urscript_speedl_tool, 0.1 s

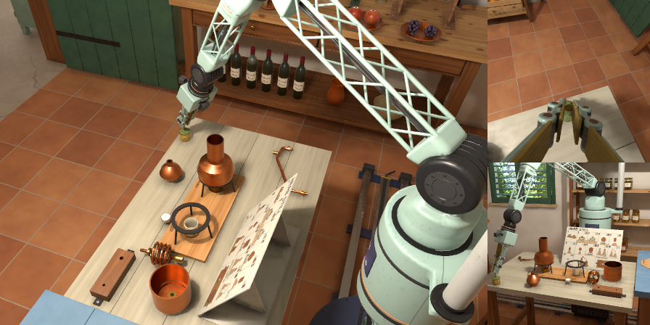R -209 1096 1357, -32 90 31, 70 0 71, 12. Camera 1195, 2 70 72, 100 -3 0

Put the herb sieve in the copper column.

speedl(in_tool([0.021, 0.001, -0.042, 0.00, 0.00, 0.00]), a=5)
rq_move(255)
